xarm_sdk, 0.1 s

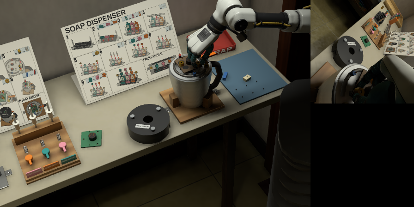R 417 -335 1002, 14 -17 -98, 75 66 -1, 2, tips 17 35 124, 16 61 125, 6 43 70, -10 40 62, -21 40 56. Base. Camera 206 1011 2150, 19 -69 -70, -98 -20 -7
arm.set_servo_cartesian([416.6, -335.2, 1002.5, -179.6, 12.4, 131.6])
arm.set_gripper_position(18)
arm.move_thumb(16.8, 35.3, 123.6)
arm.move_index(16.0, 61.2, 124.9)
arm.move_middle(6.4, 43.4, 70.4)
arm.move_ring(-9.7, 40.4, 62.1)
arm.move_little(-20.8, 39.7, 55.9)
base.move(0.0, 0.0, 0.0)

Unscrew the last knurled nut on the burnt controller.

arm.set_servo_cartesian([417.3, -335.6, 1002.5, -179.7, 12.1, 155.1])
arm.set_gripper_position(0)
arm.move_thumb(16.0, 46.1, 120.1)
arm.move_index(17.8, 49.6, 121.6)
arm.move_middle(6.4, 43.4, 67.4)
arm.move_ring(-9.8, 40.3, 59.5)
arm.move_little(-20.6, 39.8, 54.8)
